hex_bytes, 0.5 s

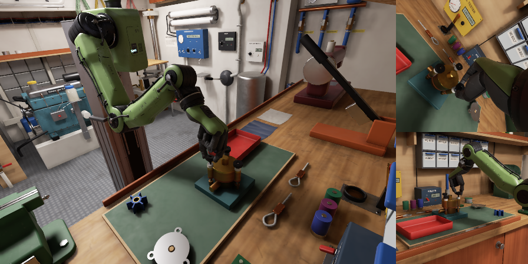R 14 313 429, -14 97 -21, 83 0 -56, 8, tips 16 30 124, 15 63 125, 7 45 63, -10 42 56. Camera 1347, -3 48 88, 100 6 0

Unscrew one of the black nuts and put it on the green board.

76780E7668057F8849FFF7E97F880080080080080080080080080C801
